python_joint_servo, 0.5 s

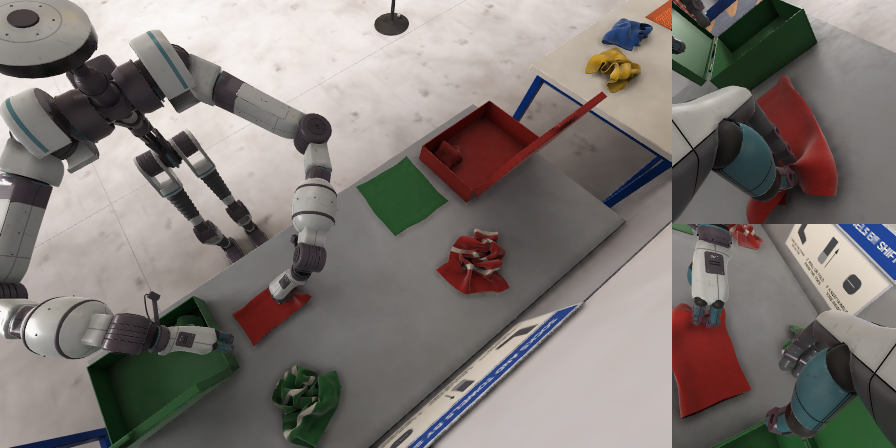R joints 90 48 -71 97 76 -59 3, 775 -147 1015, 0 0 -100, 71 70 0, 56, tips 21 20 154, 30 96 154, 6 96 154. L joints 79 37 -68 82 96 -65 -58, 735 100 858, 0 0 -100, 1 100 0, 2, tips 21 -40 153, 29 -62 155, 5 -62 154. Torso joints 500. Base. Camera 1099 145 1988, -38 20 -90, 59 80 -7
right.servo_j([1.576, 0.830, -1.235, 1.701, 1.323, -1.025, 0.049])
right.gripper.move(0.056)
right.move_thumb(0.021, 0.020, 0.154)
right.move_index(0.030, 0.096, 0.154)
right.move_middle(0.006, 0.096, 0.154)
left.servo_j([1.376, 0.654, -1.191, 1.433, 1.681, -1.142, -1.012])
left.gripper.move(0.002)
left.move_thumb(0.021, -0.040, 0.153)
left.move_index(0.029, -0.062, 0.155)
left.move_middle(0.005, -0.062, 0.154)
torso.move(0.500)
base.move(0.000, 0.000, 0.000)

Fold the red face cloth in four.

right.servo_j([1.575, 0.830, -1.235, 1.700, 1.323, -1.025, 0.048])
right.move_index(0.030, 0.096, 0.155)
right.move_middle(0.006, 0.096, 0.155)
left.servo_j([1.375, 0.714, -1.182, 1.425, 1.723, -1.165, -1.075])
left.gripper.move(0.000)
left.move_thumb(0.025, -0.074, 0.140)
left.move_index(0.029, -0.040, 0.144)
left.move_middle(0.007, -0.052, 0.149)
